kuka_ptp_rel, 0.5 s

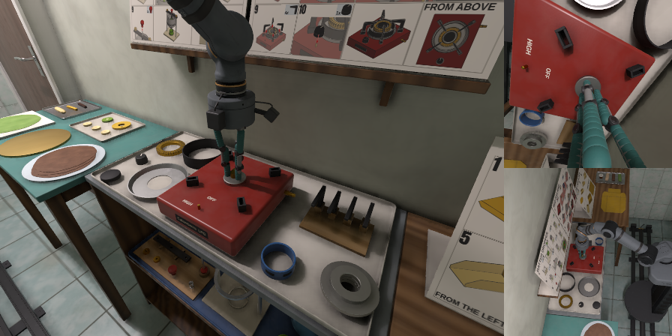R joints -31 48 60 73 -14 55 171, 634 -60 93, 0 0 -100, 40 92 0, 21. Torso joints 831. Base. Camera 250 -372 434, 69 46 -56, 56 -83 0

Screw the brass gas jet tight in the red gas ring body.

PTP_REL {A1 0.03, A2 -0.16, A3 -0.13, A4 0.20, A5 0.02, A6 -0.16, A7 -0.80}
GRIP(36.1)
